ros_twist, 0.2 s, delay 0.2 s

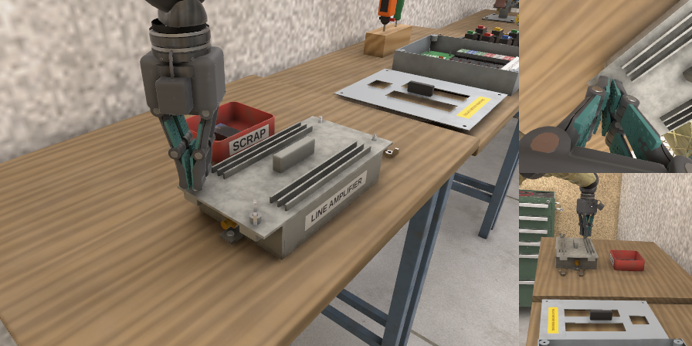R 764 -84 89, 0 0 -100, -93 -38 0, 3. Camera 466 253 352, 44 -73 -52, -86 -51 -1

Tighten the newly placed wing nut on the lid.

twist: {linear: {x: -0.001, y: 0.000, z: 0.008}, angular: {x: -0.01, y: 0.00, z: 1.87}}
gripper: {position: 0.038}
